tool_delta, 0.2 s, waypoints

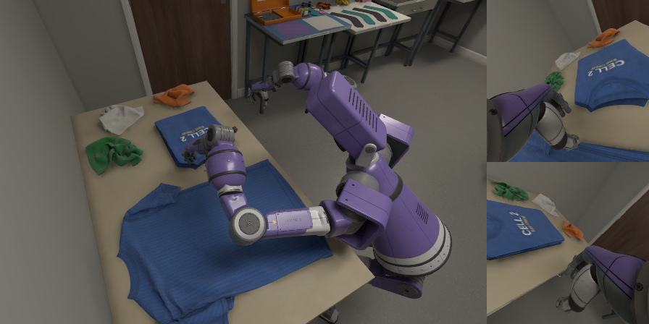R 81 769 1099, -3 100 2, -85 -4 52, 47, tips 15 16 125, 21 78 125, 4 78 125, -13 78 122. L -149 769 725, -3 100 2, 85 4 -52, 46, tips 15 -16 125, 21 -78 125, 4 -78 125, -12 -78 121. Base. Camera 1697, 1 73 69, 100 -2 0

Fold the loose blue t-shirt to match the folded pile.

R501500500500500500501t500500500i500500500m500500500r500500500 L500500500500500500501t500500500i500500500m500500500r500500500 B489512458
